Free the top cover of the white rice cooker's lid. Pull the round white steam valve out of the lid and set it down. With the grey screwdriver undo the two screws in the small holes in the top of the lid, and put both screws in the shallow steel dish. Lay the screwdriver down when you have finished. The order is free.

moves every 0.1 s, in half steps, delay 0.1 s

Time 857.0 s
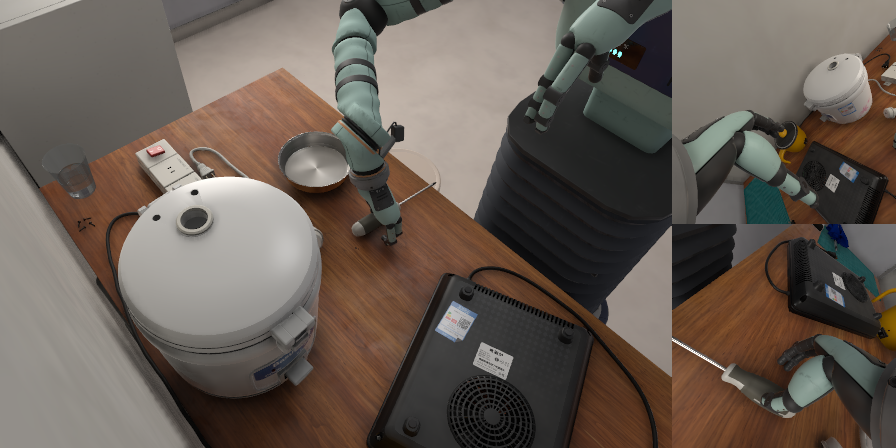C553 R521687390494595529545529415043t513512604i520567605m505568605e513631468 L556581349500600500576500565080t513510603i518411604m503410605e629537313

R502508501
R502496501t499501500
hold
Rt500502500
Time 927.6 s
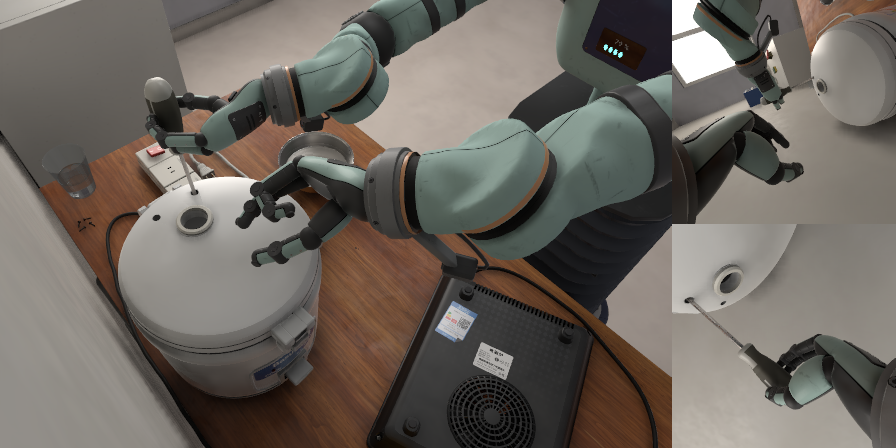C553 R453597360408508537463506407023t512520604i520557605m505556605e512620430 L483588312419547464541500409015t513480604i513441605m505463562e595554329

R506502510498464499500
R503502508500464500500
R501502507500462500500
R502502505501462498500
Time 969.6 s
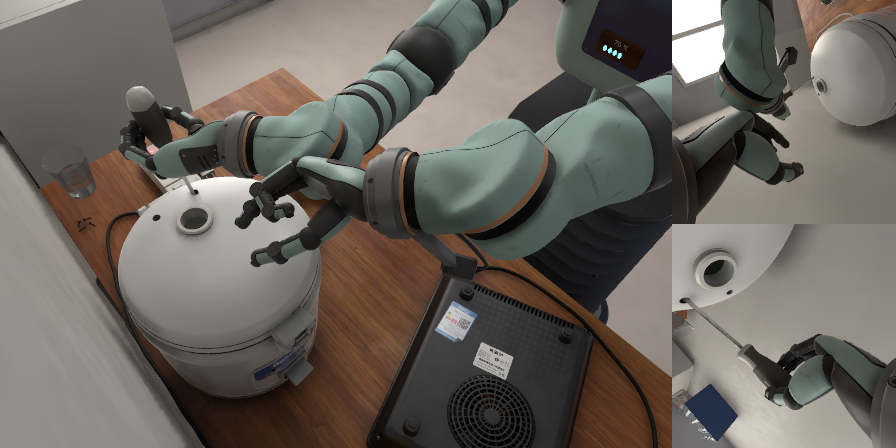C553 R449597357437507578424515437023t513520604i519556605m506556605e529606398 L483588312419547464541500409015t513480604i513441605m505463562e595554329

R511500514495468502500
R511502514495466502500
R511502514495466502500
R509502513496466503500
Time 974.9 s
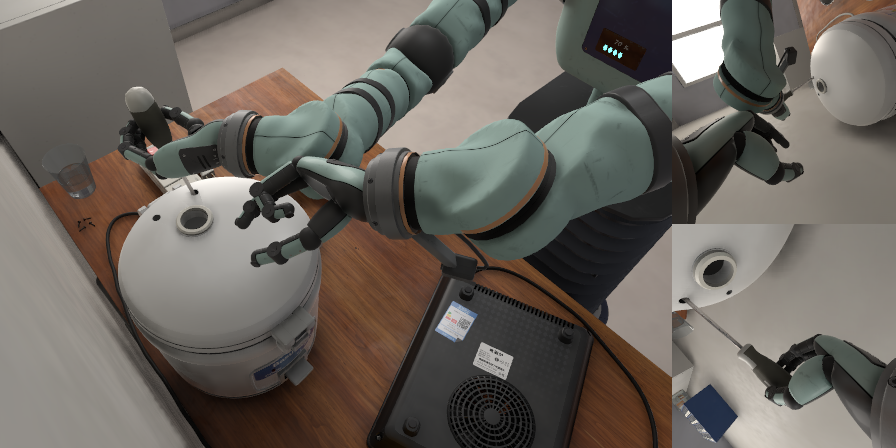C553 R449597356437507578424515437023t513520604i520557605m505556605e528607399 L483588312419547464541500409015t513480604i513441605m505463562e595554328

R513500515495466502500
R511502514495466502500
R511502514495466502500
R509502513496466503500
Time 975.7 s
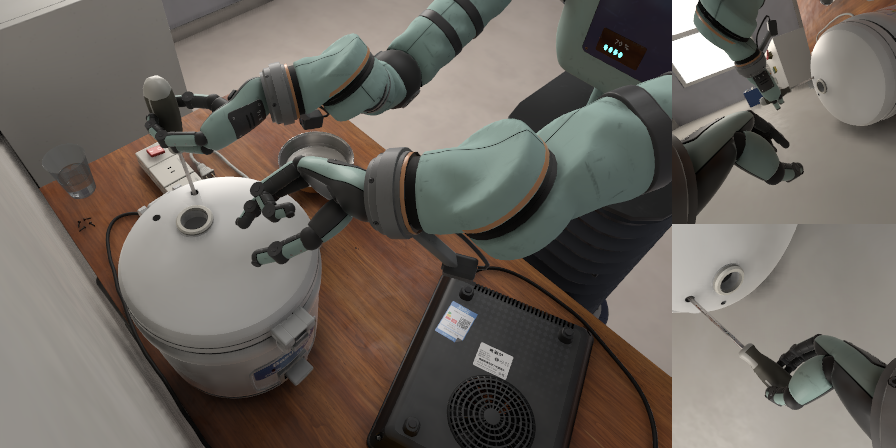C553 R453597360407508537464507407023t512520604i520557605m505556605e523631421 L483588312419547464541500409015t513480604i513441605m505463562e595554328

R504504511497464501500
R503504508500466500500
R501502507501464498500
R501502507501464498500
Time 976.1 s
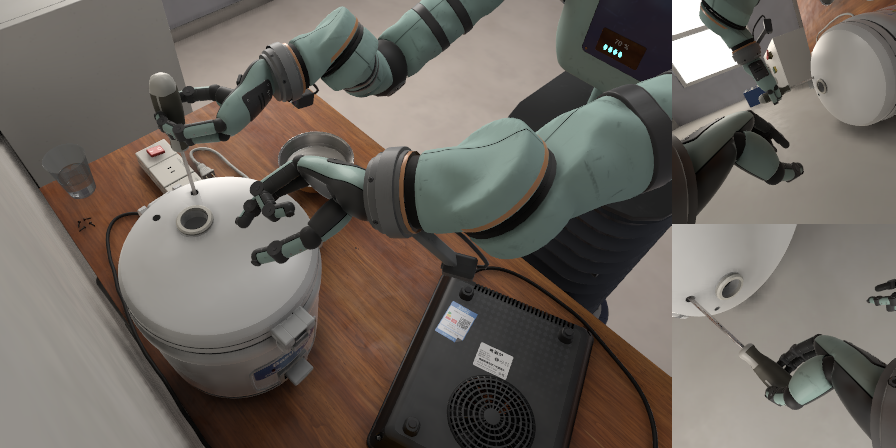C553 R454597361401507511489505401023t512520604i520557605m505556605e519634433 L483588312419547464541500409015t513480604i513441605m505463562e595554329

R501502507500464500500
R499502506500464500500
R499502506501464498500
R499502506501464498500
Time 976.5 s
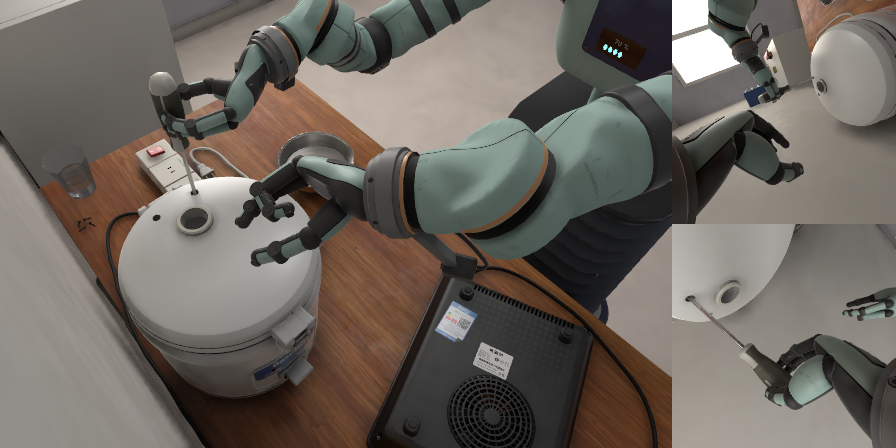C553 R454597362401507485516505401023t512520604i520557605m505556605e514632446 L483588312419547464541500409015t513480604i513441605m505463562e595554328

R499502506501462498500
R501502507501462498500
R501502507500464500500
R499502506500470500500
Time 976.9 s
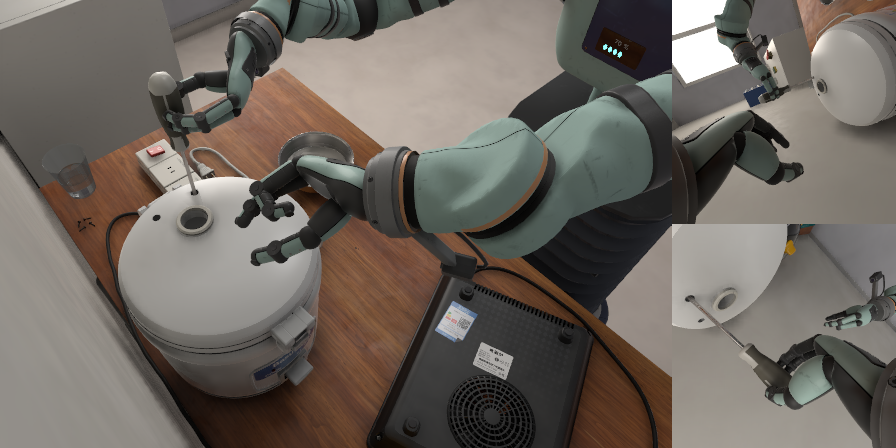C553 R454597362409508459542505409023t513521604i520557605m505556605e509623460 L483588312419547464541500409015t513480604i513441605m505463562e595554328

R498502504
R500502500501494498500
hold
hold
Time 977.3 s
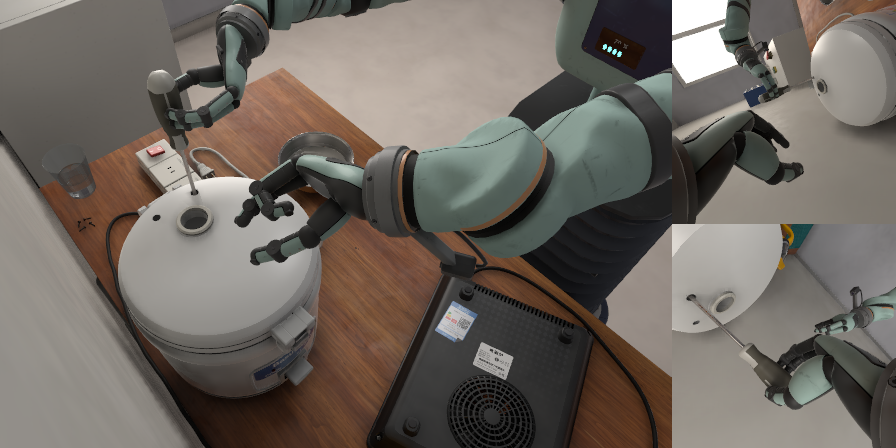C553 R453597363415508447553505415023t513520604i520557605m505556605e507617465 L483588312419547464541500409015t513480604i513441605m505463562e595554328

hold
R504496500
R504490497502502501500
R504492491503520499500e502516468
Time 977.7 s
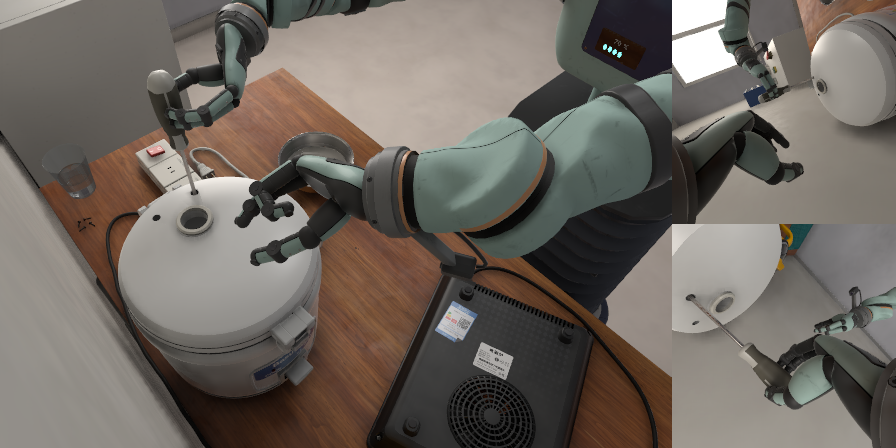C553 R453596363415508447553505415023t514521604i520557605m505556605e507617465 L483588312419547464541500409015t513480604i513441605m505463562e595554329

R505494485505544498500e512540435
R502494481506568496500e521550392
R497494479506584496500e531542357
R495494478507590499500
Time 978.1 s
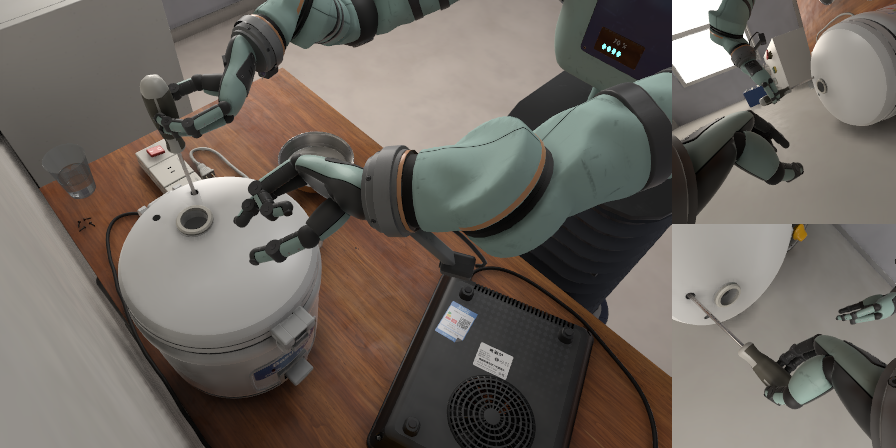C553 R452596360402512483518509402023t514520604i520557605m505556605e509624452 L483588312419547464541500409015t513480604i513441605m505463562e595554328

R495496478506592501500
R493496479505592503500
R494496480507588503500t502515496i499493498m499493497
R496496480509578504500
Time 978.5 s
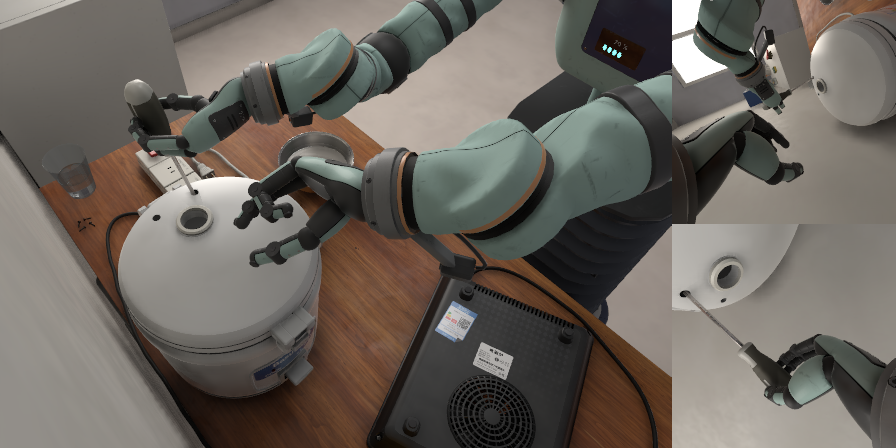C553 R449597358414512549452514413023t513520604i520557605m505556605e518623420 L483588312419547464541500409015t513480604i513441605m505463562e595554329

R498496486509562504500
R503494495505536504500
R504494500e527472467
Re527500475
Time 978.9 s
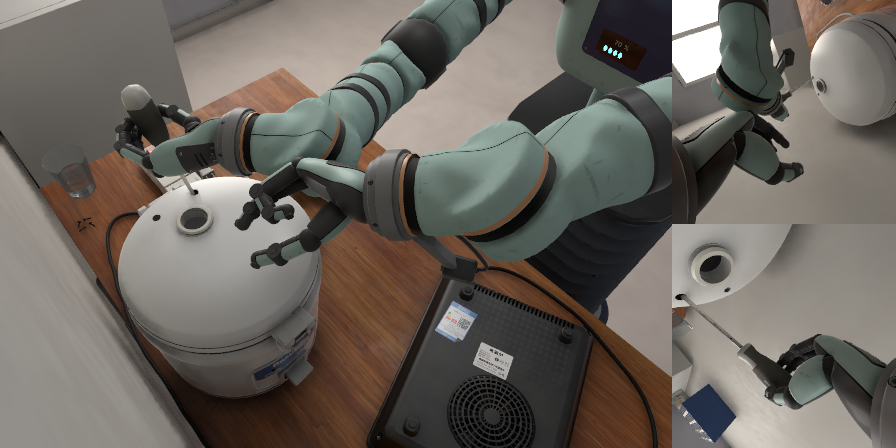C553 R449596356438506579423516438023t513520604i520557605m505556605e527604399 L483588312419547464541500409015t513480604i513441605m505463562e595553328

Re523504480
Re521500484
R504498500500500500500
R504498500
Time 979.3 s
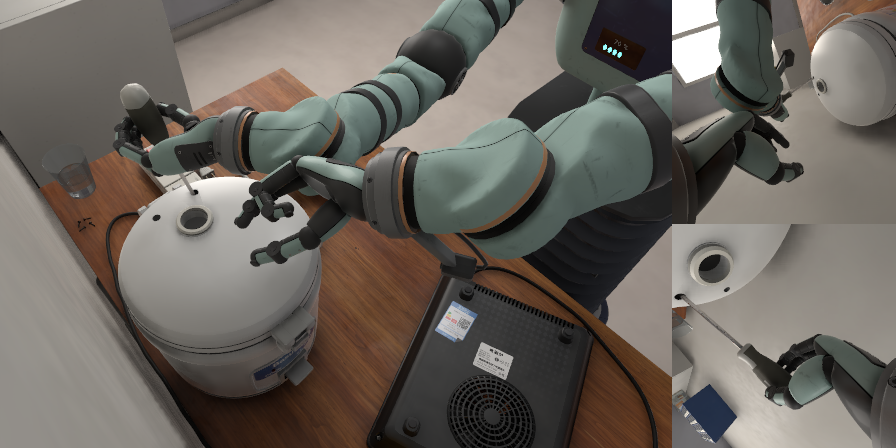C553 R449596356438507578423516438023t513520604i520557605m505556605e532606395 L483588312419547464541500409015t513480604i513441605m505463562e595554328

R501500503502502501500
R500504504
R503504504500500500500
hold
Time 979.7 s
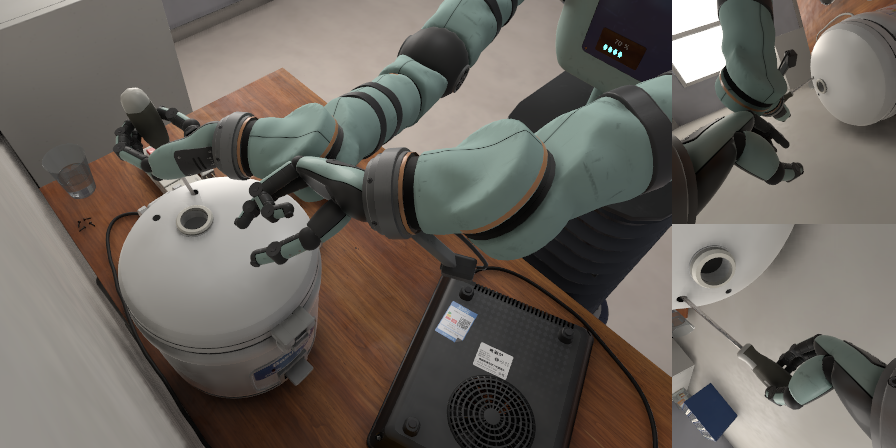C553 R448597356439506579423517439023t512520604i520556605m505556604e533604395 L483588312419547464541500409015t513480604i513441605m505463562e595554329

R503500504
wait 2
R505498504
R507498508497500501500
R508500511495492502500
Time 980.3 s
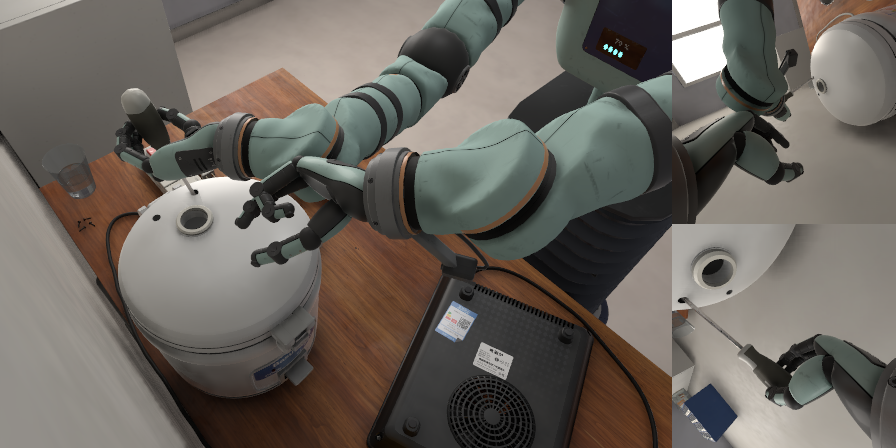C553 R449597356439506579423517439023t512520604i520556605m504556604e533605395 L483588312419547464541500409015t513480604i513441605m505463562e595554328

R512500512495478502500
R514500513495468502500
R513502515495464502500
R511502514495464502500
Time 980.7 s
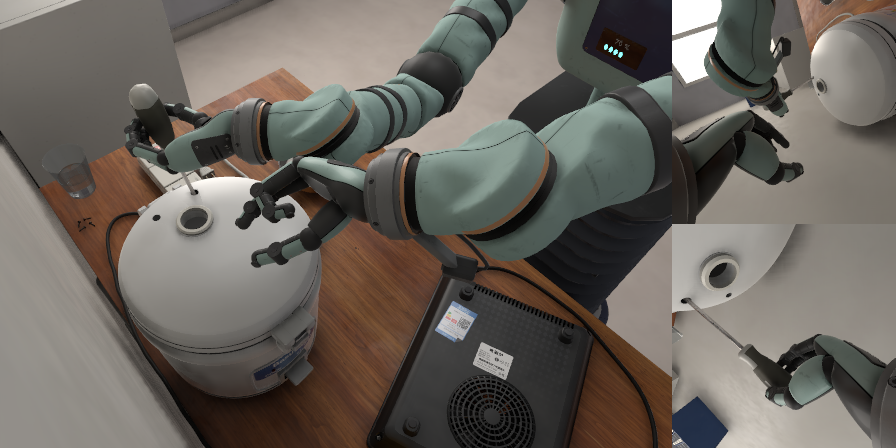C553 R450597357428508569433513427023t512521604i520557605m504556604e534618400 L483588312419547464541500409015t513480604i513441605m505463562e595554328

R511502514496466503500
R509502513496466503500
R509504513495464502500
R509502513496464503500
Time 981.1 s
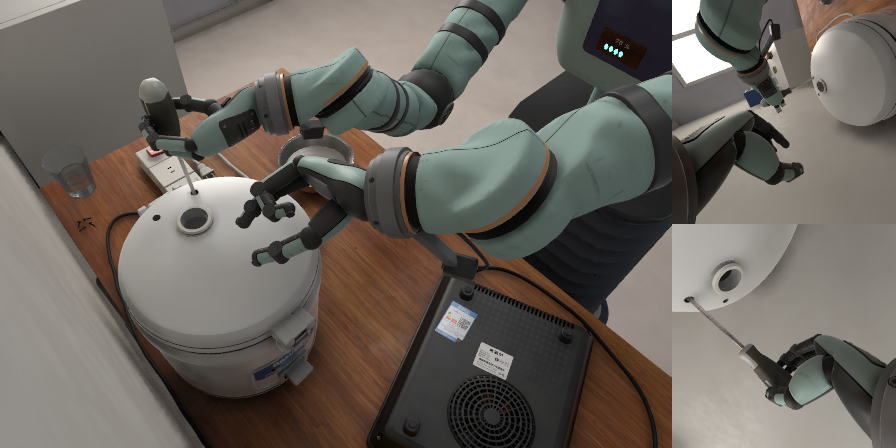C553 R452597359412509547454509412023t512521604i520557605m504556605e534631408 L483588312419547464541500409015t513480604i513441605m505463562e595554329

R508502515496464503500
R506504514496464503500
R504504511499464502500
R501502507500464500500
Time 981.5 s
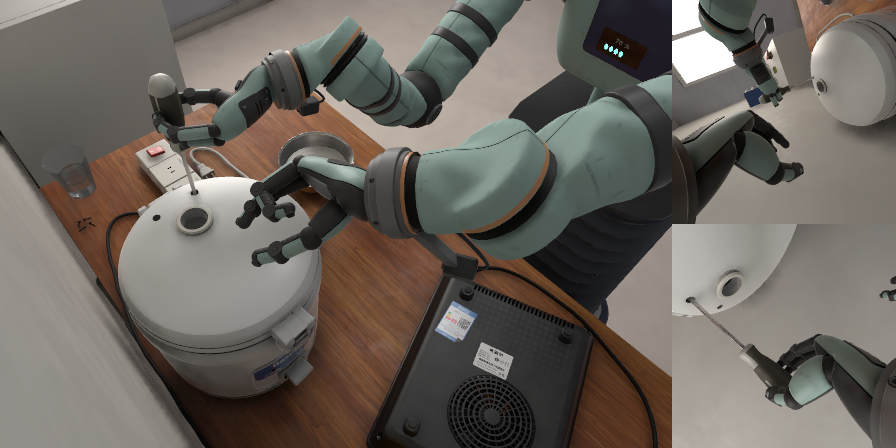C553 R454597361403508521479505402023t512521604i520557605m504556605e532639418 L483588312419547464541500409015t513480604i513441605m505463562e595554328

R498502508501464498500
R498502508501462498500
R500502509500462500500
R501502507500464500500t505515496i499492498m501493498
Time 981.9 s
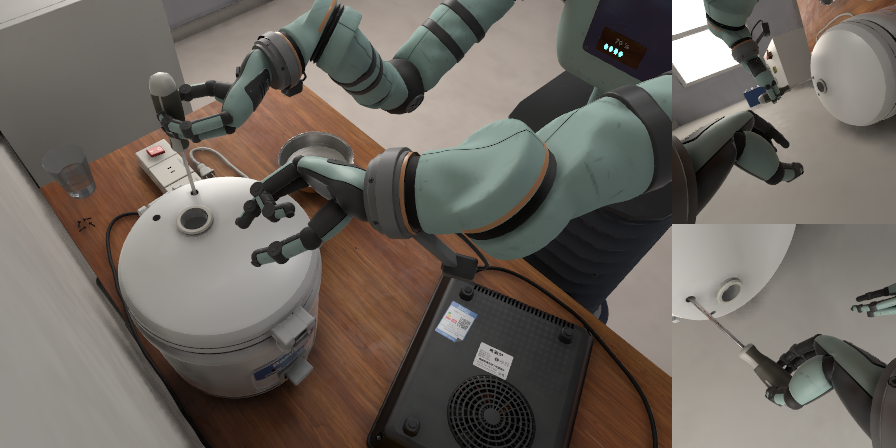C553 R454597362401508494506505400023t512521604i520557605m504556605e526640429 L483588312419547464541500409015t513480604i513441605m505463562e595554328

R499502506501462498500
R499502506501462498500
R498502508500462500500
R499502506500462500500
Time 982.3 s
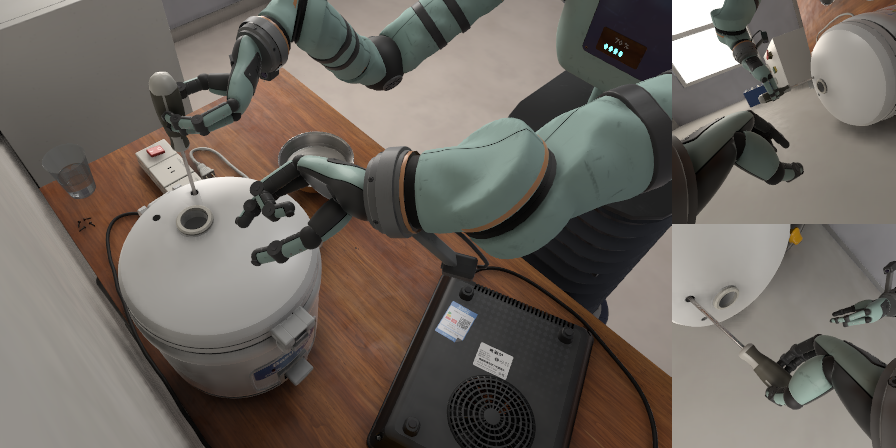C553 R454597362406508467533505406023t512521604i519557605m505557605e519637442 L483588312419547464541500409015t513480604i513441605m505463562e595554328

R497502505501464498500
R497502505501462498500
R497502505500462500500
R500502504500472500500
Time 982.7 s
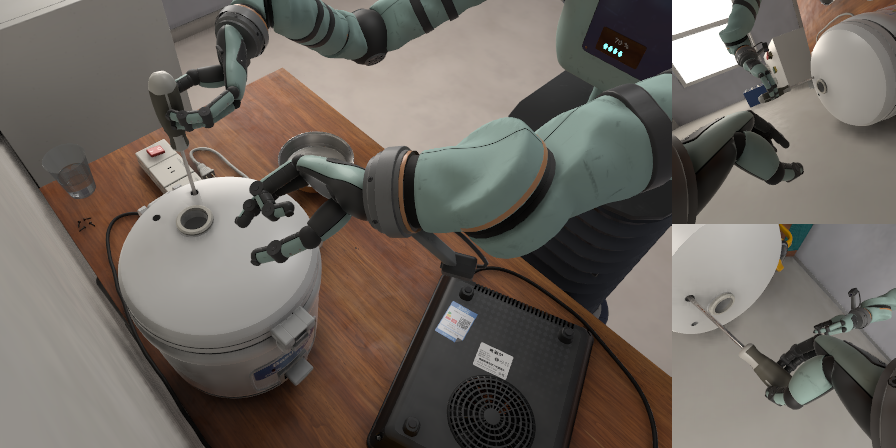C553 R454597362418508443557505418023t512521604i519557605m505557605e513631451 L483588312419547464541500409015t513480604i513441605m505463562e595554328

R502502501502486501500
R503500499
R503500499501498498500
R503502499
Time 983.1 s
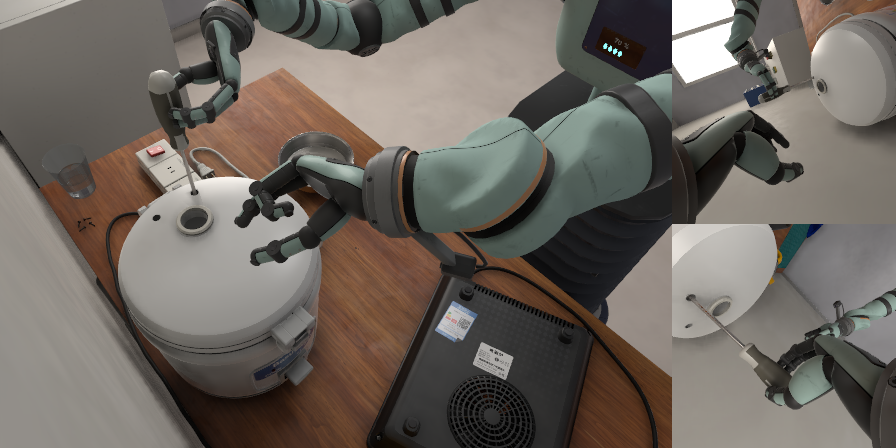C553 R454597363426508433567505426024t513521604i519557605m505557605e512629453 L483588312419547464541500409015t513480604i513441605m505463562e595554329

hold
hold
Re508512475
R503500499e522528440
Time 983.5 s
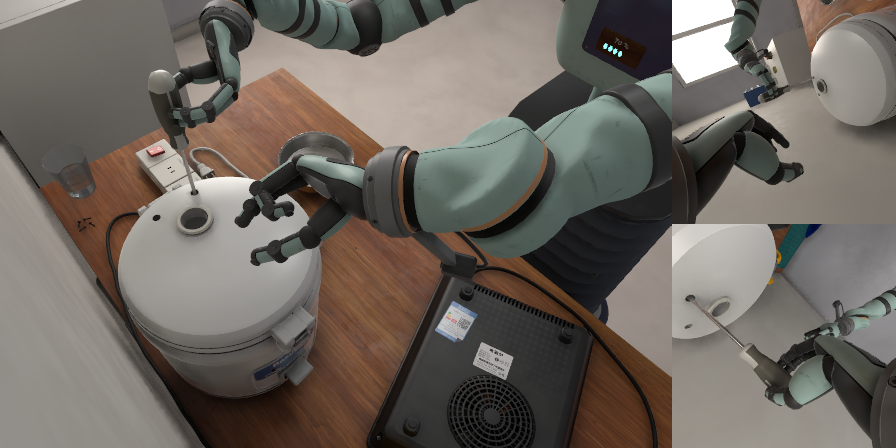C553 R453597363426508433567505426024t513521604i519557605m505557605e512629453 L483588312419547464541500409015t513480604i513441605m505463562e595554329

Re532532415
Re536524406
Re539512406
Re540498404
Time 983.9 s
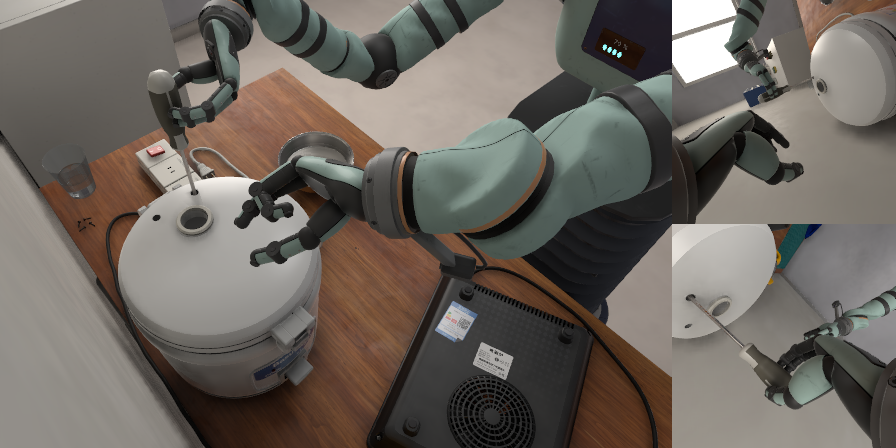C553 R453597363426508433568504426024t513521604i519557605m505557605e518635437 L483588312419547464541500409015t513480604i513441605m505463562e595554328

Re540486404
R503500499e538474407
Re536462411
R504498497e527466435
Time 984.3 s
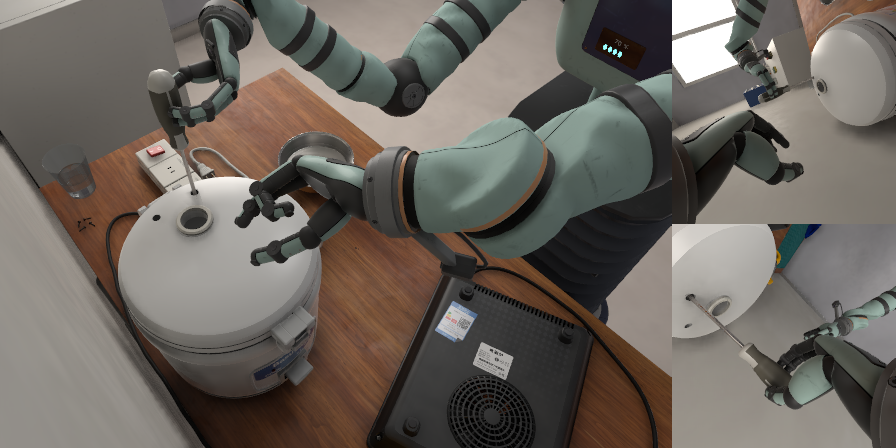C553 R453597363426508433568504426024t513521604i519557605m505557605e526632417 L483588312419547464541500409015t513480604i513441605m505463562e595554329

R505492498e508482475
R504490497503512499500e504504500
R503490495503530499500e516524503
R503494490504550497500e529536505
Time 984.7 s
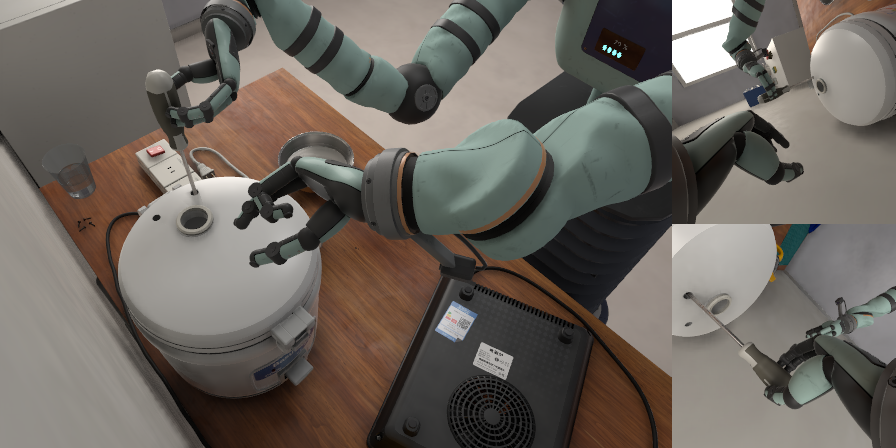C553 R453596362422509438562505422023t514521604i520557605m505556605e530629410 L483588312419547464541500409015t513480604i513441605m505463562e595554328

R502496483506568496500t501515496e530538506
R503496479508578497500e525528503
R501498479506580501500e515510496
R497498479505580503500e503490488
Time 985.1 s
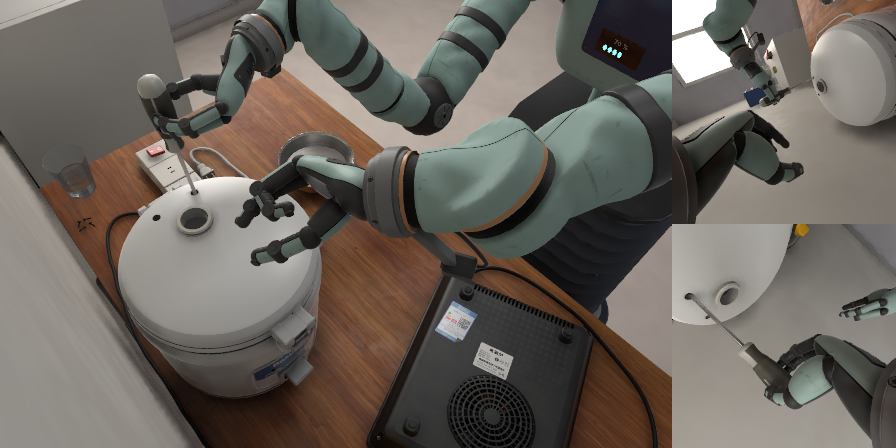C553 R452596360402514487515509402023t514521604i520557605m505556605e536636410 L483588312419547464541500409015t513480604i513441605m505463562e595554328

R494498480507580503500e487468480
R493498481507580503500e475444473
R490498484507582503500e475416459
R490496489506576505500e487398445
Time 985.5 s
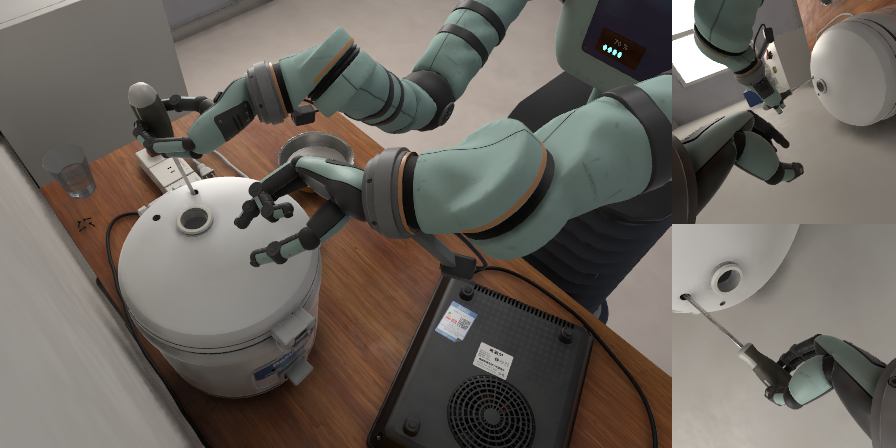C553 R450597357412511546456515412023t513521604i520557605m506556605e534630406 L483588312419547464541500409015t513480604i513441605m505463562e595554329

R494494490505562504500e494386444
R497494492504544502500e498386454
R498494499504522502500
R501498503
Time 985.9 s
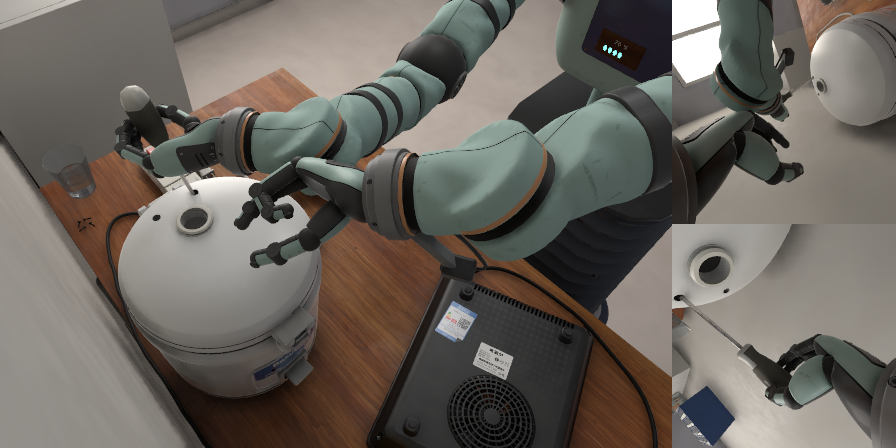C553 R449596356438506578423516438023t512521604i520557605m506556605e533607396 L483588312419547464541500409015t513480604i513441605m505463562e595553328

R503504504499500497500
R503506504
hold
hold
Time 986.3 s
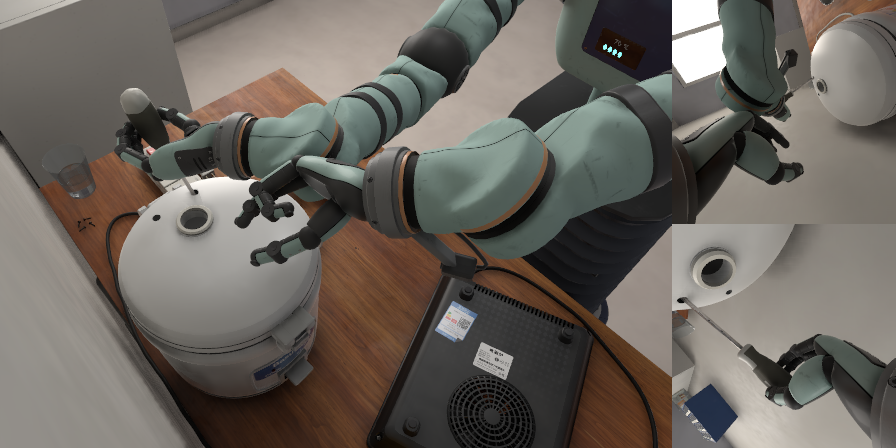C553 R448597356439506579423517439023t512521604i520557605m505556605e533604395 L483588312419547464541500409015t513480604i513441605m505463562e595553328

hold
hold
R504498506
R507498508499500502500
R509500509496494503500t505515496m499492497
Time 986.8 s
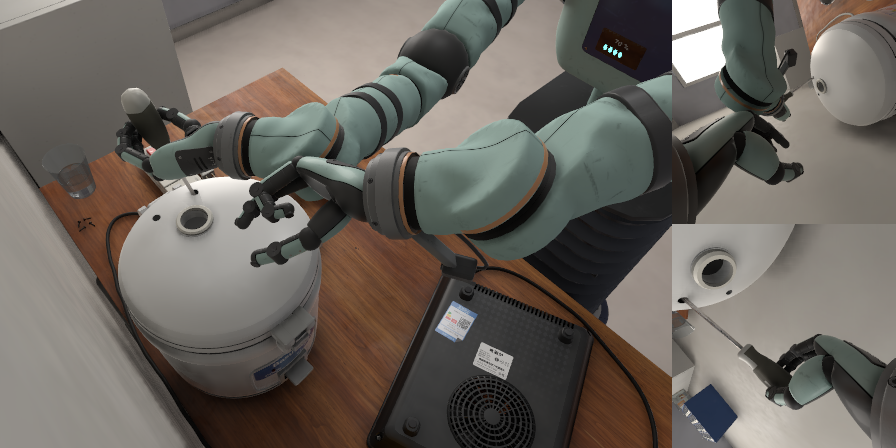C553 R449597356439506579423516439023t512521604i520557605m505556605e533605395 L483588312419547464541500409015t513480604i513441605m505463562e595554328

R510500511495480502500
R513500515495470502500
R513500515495466502500
R511502514495464502500
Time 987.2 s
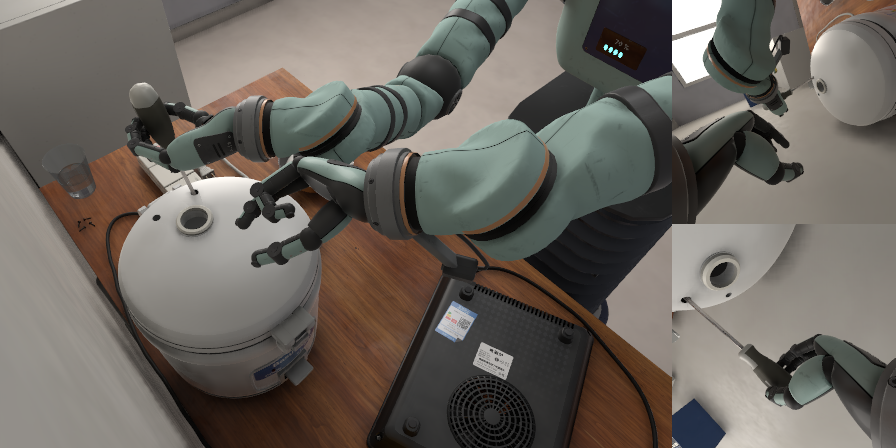C553 R451597358426508567434513426023t512521604i519557605m505556605e533618399 L483588312419547464541500409015t513480604i513441605m505463562e595554328

R511502514495464502500
R511502514495466502500
R509504513496466503500
R509504513496464503500
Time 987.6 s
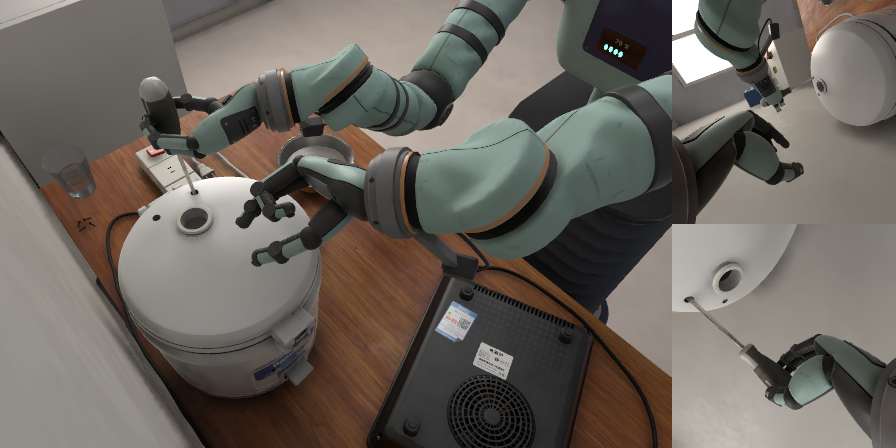C553 R452597360411509545456508411023t512521604i519557605m504556605e534631407 L483588312419547464541500409015t513480604i513441605m505463562e595554328

R508502515496464503500
R506502514496464503500
R504504511497464501500
R501504507500464500500
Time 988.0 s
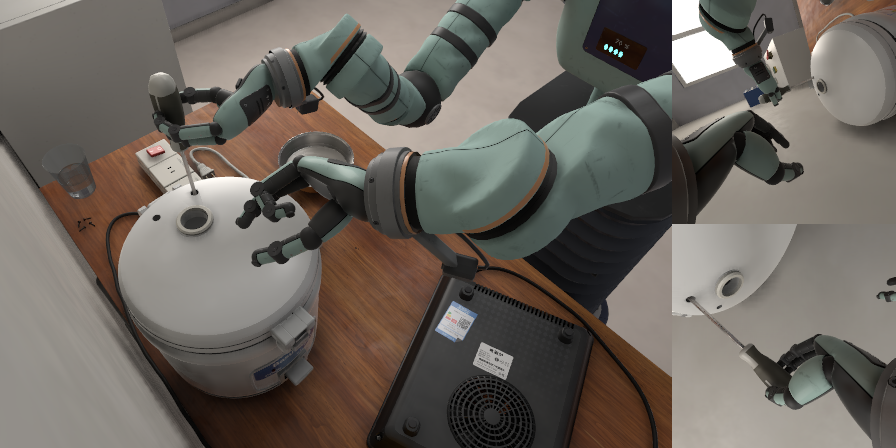C553 R454597361402508519481505402023t512521604i519557605m504556605e532638417 L483588312419547464541500409015t513480604i513441605m505463562e595554328

R499502506500462500500
R498502508501462498500
R500502509501464498500
R500502509500464500500
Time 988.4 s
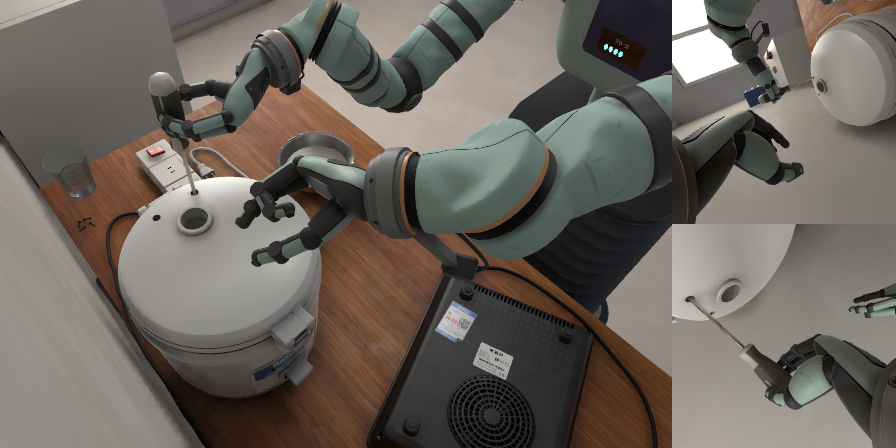C553 R454597362401508492509505401023t512521604i519557605m504556605e526640428 L483588312419547464541500409015t513480604i513441605m505463562e595554328

R499502506500462500500
R499502506501462498500
R499502506501462498500
R499502506500462500500
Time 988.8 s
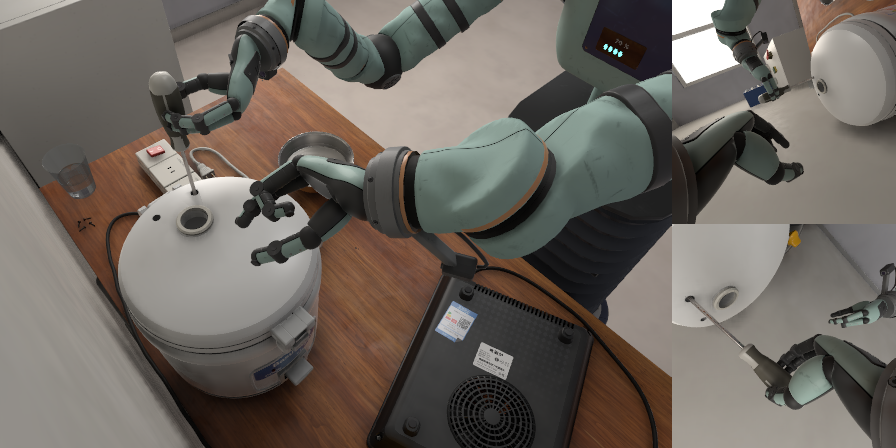C553 R454597362407508465535505407023t512521604i519557605m504556605e519638441 L483588312419547464541500409015t513480604i513441605m505463562e595554328

R497502507500464500500
R497502507501464498500
R497502505501462498500
R498502504500468500500
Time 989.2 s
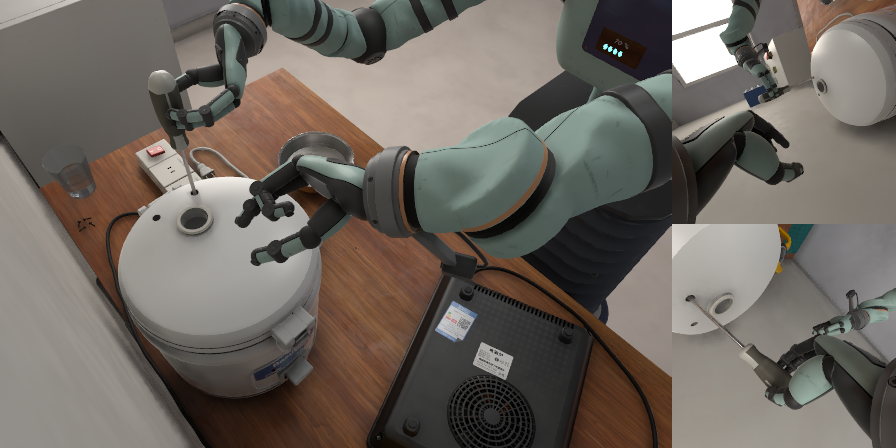C553 R454597363419508442559505419023t512521604i519557605m504556605e513632451 L483588312419547464541500409015t513480604i513441605m505463562e595554328

R501502503500482500500
hold
hold
hold
